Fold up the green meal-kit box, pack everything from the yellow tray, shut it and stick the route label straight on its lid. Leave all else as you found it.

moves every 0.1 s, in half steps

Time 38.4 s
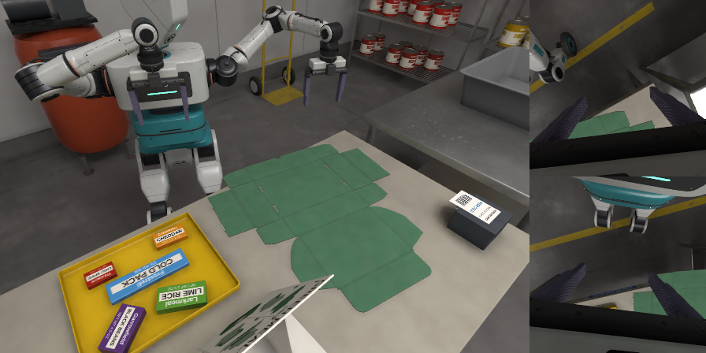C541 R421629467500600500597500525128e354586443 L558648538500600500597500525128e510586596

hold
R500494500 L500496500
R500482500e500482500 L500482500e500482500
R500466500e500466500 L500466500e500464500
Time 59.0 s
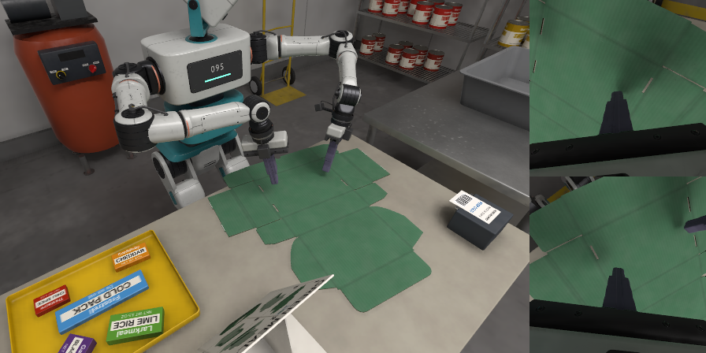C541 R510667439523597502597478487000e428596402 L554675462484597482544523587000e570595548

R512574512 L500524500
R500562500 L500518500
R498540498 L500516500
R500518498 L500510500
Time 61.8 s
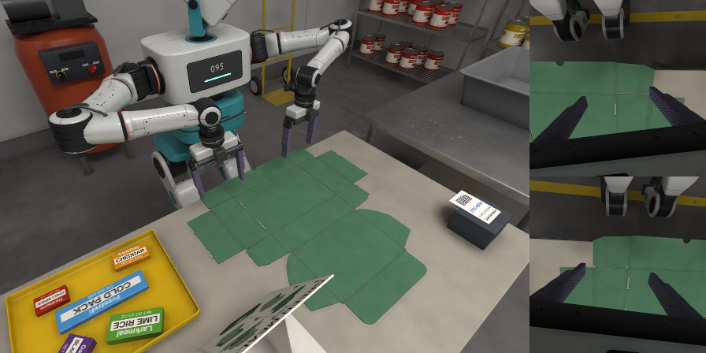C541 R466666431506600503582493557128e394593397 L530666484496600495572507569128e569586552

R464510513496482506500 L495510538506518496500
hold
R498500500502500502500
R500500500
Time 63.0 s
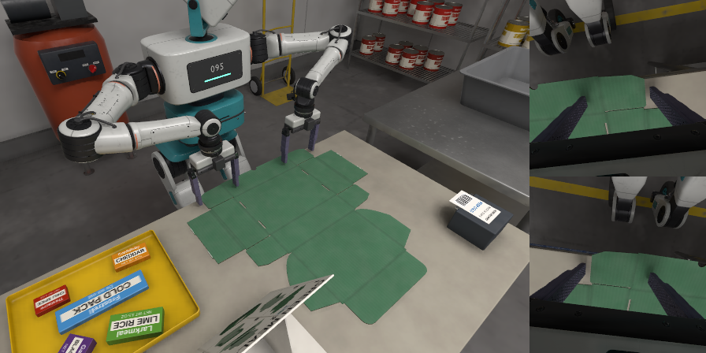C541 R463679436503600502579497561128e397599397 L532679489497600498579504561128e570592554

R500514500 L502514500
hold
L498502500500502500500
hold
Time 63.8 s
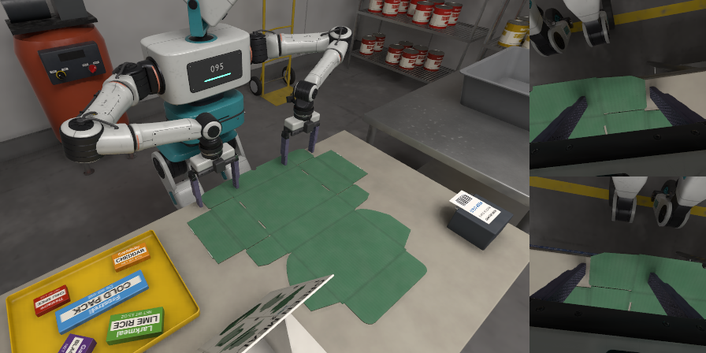C541 R463680436502600502579497561127e398599397 L532680489498600499579502561128e570593553

hold
hold
Le502532512
Le504552518
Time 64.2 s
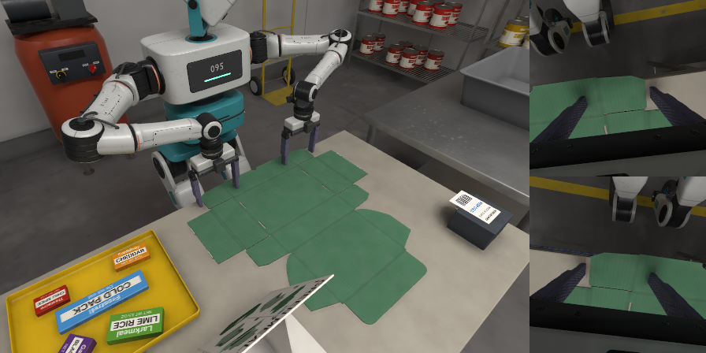C541 R463680436502600502579497561127e398599397 L532680489498600499579502561128e570595554

Le500554518
Le498554516
Le496556516
Le494552514
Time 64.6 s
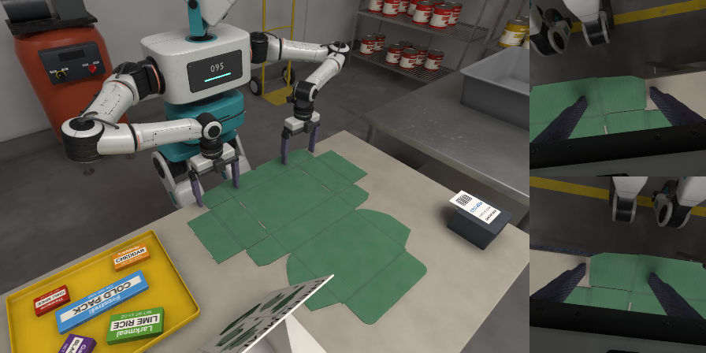C541 R463680436502600502579497561127e398599397 L533680489498600499580502561128e570607556

Le494548514
Le490554510
Le488556510
Le486552508
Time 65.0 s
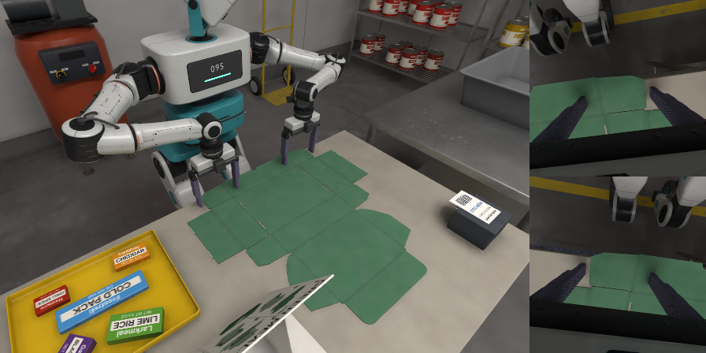C541 R463680436502600502579498561127e398599397 L533680489498600499579502561128e568618557

Le484554510
Le482554508
Le480554506
Le476556504
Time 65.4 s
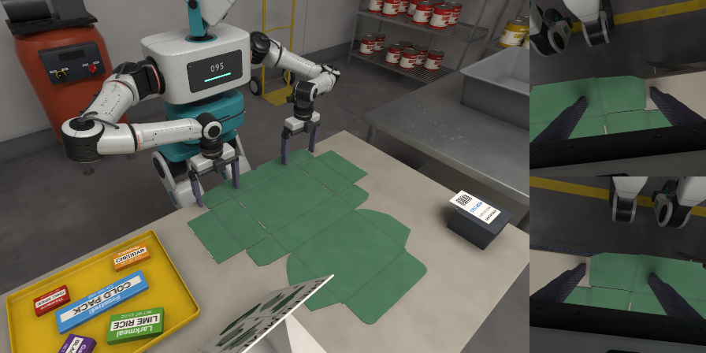C541 R463680436502600502579497561127e398599397 L533680489498600499579502561128e564629557

L498506498e472558501
Le468560499
Le464562497
R504504502 L494504496e472546493
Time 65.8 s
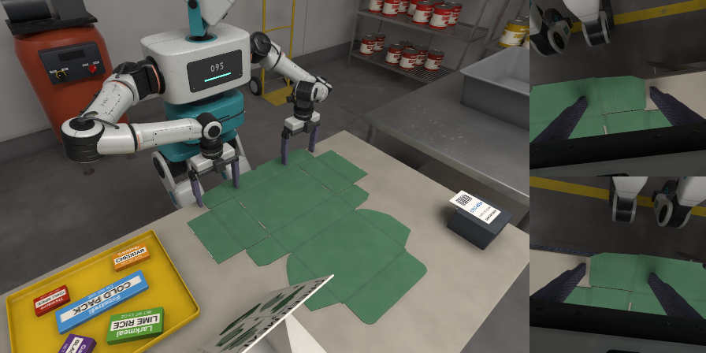C541 R463680436502600502579498561128e398599397 L533680489498600499579502561128e557642556

R510502506 L488502492e488518490
R514500510 L486500488e500500490
R514500510 L488500490e506492494
Le506492500
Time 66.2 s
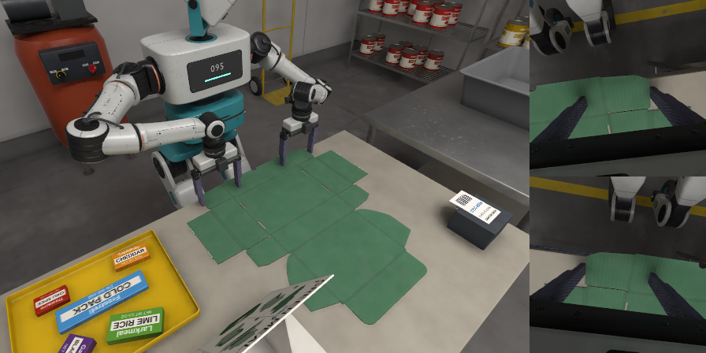C541 R464680437501600502579498561128e400599397 L531680488498600499579502561128e556643553

hold
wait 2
R508496504 L494498496
R508490504502500496500 L494490496496500504500e506490502
R508482506504500494500 L492482494e512482502
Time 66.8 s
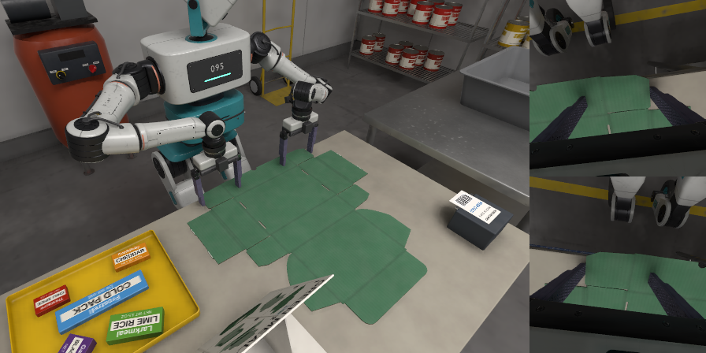C541 R464680437502600502579498561128e400599397 L531680488498600498579503561128e557642553

R508474506504500492500 L492476494494500506500e512480502
R510468508506500490500 L490468492492500510500e516476508
R512460508510500486500 L488462492490500514500e518466516
R514454510514500480500 L484456490486502520500e516468526
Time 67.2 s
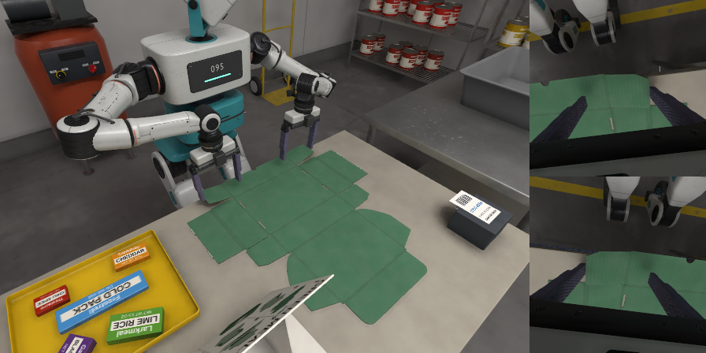C541 R465673438507600505579491560128e395597397 L530673488493600494579509561128e561636555

R516452512516500476500 L482452488482502524500
R518452514520500474500 L480452486480500526500
R520452516525498470500 L480454484477500530500
R506464508525498468500 L490466494475502534500
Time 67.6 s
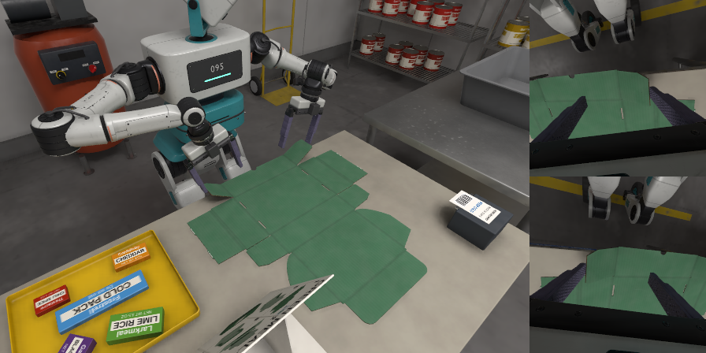C541 R467663439521596516577473558128e381596399 L528663486479596483576527559128e562631563

R484484492527500466500 L512484512475502534500
R464506481525500468500 L525506528475500532500
R454524479521500472500 L531524539480498526500
R458532487518500476500 L525532536482500524500
